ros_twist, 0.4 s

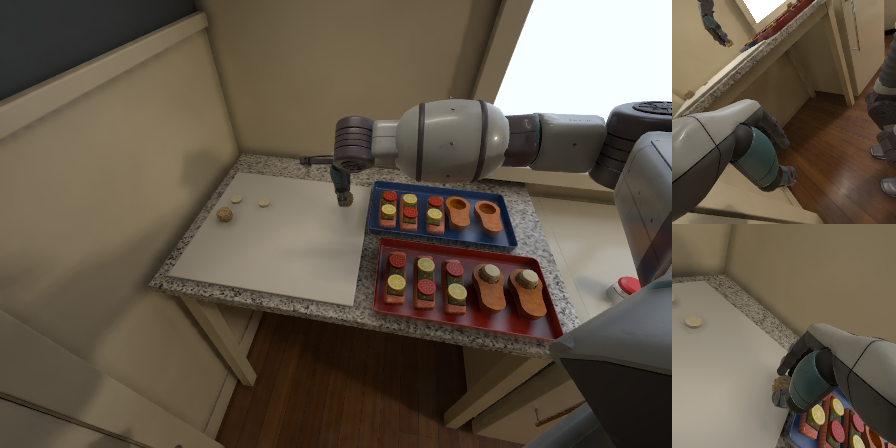R 674 -312 1013, 1 -1 -100, 91 -41 1, 30, tips 21 31 154, 30 77 155, 6 85 155. L 271 244 787, 5 -7 -100, -49 87 -8, 35, tips 22 -30 153, 30 -85 155, 6 -86 154. Base. Head -25 46. Camera 112 -34 1542, 63 -29 -72, -42 -91 0

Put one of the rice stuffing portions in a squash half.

right_twist: {linear: {x: -0.100, y: -0.250, z: -0.005}, angular: {x: 0.00, y: 0.00, z: 0.10}}
right_gripper: {position: 0.015}
right_thumb: {thumb_x: 0.000, thumb_y: 0.000, thumb_z: 0.000}
right_index: {index_x: 0.000, index_y: 0.000, index_z: 0.000}
right_middle: {middle_x: 0.000, middle_y: 0.000, middle_z: 0.000}
left_twist: {linear: {x: 0.000, y: 0.000, z: 0.000}, angular: {x: 0.00, y: 0.00, z: 0.00}}
left_gripper: {position: 0.035}
left_thumb: {thumb_x: 0.000, thumb_y: 0.000, thumb_z: 0.000}
left_index: {index_x: 0.000, index_y: 0.000, index_z: 0.000}
left_middle: {middle_x: 0.000, middle_y: 0.000, middle_z: 0.000}
cmd_vel: {linear: {x: 0.000, y: 0.000}, angular: {z: 0.000}}
head: {pan: 0.00, tilt: 0.00}
